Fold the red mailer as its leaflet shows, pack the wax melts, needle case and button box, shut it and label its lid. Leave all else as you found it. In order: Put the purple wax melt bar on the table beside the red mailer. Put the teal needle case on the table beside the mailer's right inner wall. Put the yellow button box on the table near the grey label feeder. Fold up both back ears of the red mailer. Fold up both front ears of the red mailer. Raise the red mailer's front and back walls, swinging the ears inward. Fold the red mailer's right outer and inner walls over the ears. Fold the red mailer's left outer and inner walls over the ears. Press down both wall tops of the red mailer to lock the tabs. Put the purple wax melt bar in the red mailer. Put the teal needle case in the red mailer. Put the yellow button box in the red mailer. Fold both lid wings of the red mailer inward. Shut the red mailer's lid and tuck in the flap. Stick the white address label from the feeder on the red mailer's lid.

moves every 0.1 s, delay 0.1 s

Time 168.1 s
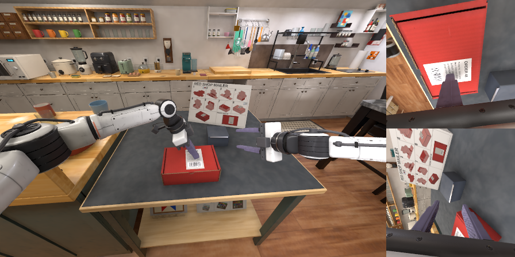C534 R553590364460553575504582444061e625522263 L505608351541591503493500600000e421544299 E500534

L502499478
L501509484
L500512494
L500509499
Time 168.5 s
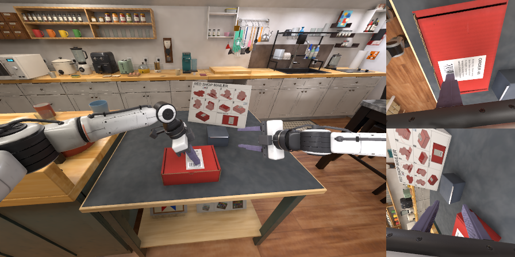C534 R554590365460554574504582443061e624520263 L506608343541591503493500600000e417543298 E500534

hold
hold
hold
hold
L495487500499500501540
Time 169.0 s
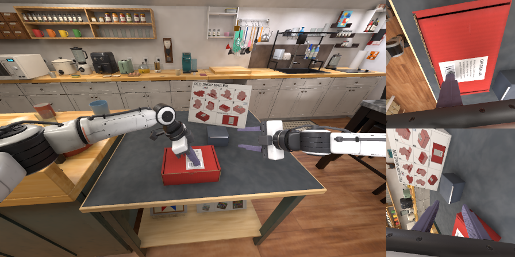C534 R554590365460554574504582443061e624521264 L506608343541591504493499600000e416544298 E500534

L487469500499500501540
L473464502500500500540
L459473501500501500540e470488487
L453479502500501500540e467489484
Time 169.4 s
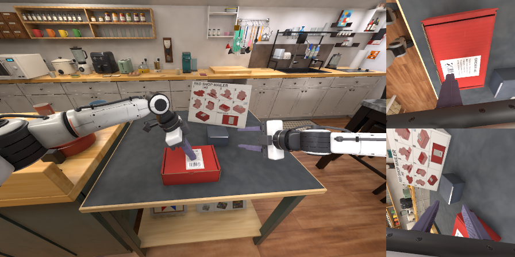C534 R554590365460554574504582443061e624520263 L499598343540591503492500600002e412540296 E500534

L452480502500500500537e469491483
L453479502
R500500500 L453479501
L453479502
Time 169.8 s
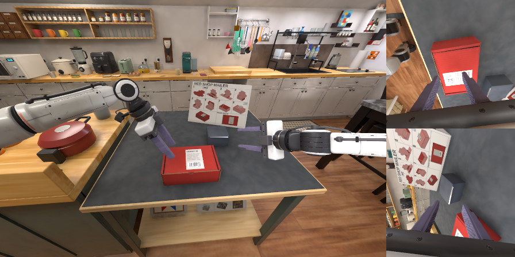C534 R554590365460554574504582443061e624521263 L478589344541591504493499600060e398536288 E500534

L456482502
L473489500
hold
L500500500
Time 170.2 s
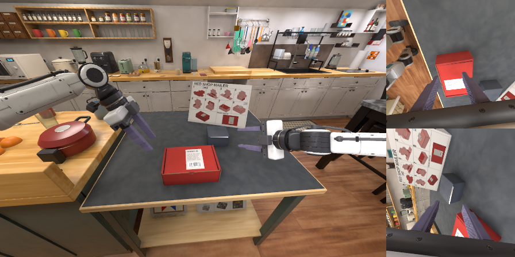C534 R554590365460554574504582443061e624520263 L461581344541591503493499600060e390534282 E500534

hold
hold
hold
hold
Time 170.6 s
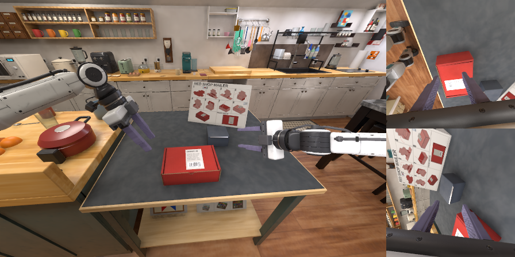C534 R554590365460554574504582443061e624520263 L461581344541591503493500600060e390534282 E500534

hold
hold
hold
hold
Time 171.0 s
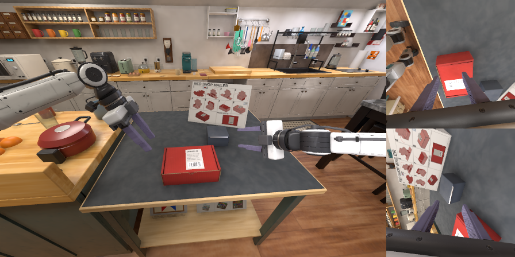C534 R554590365460554574504582443061e624520263 L461581344541591503493500600060e390534282 E500534

hold
hold
hold
hold
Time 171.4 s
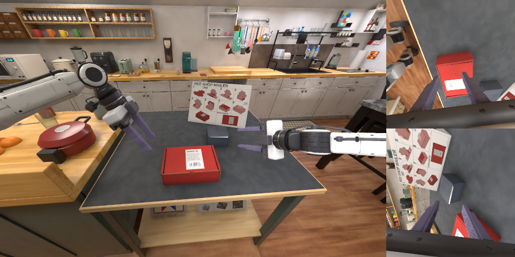C534 R554590365460554574504582443061e624520263 L461581344541591503493500600060e390534282 E500534

done
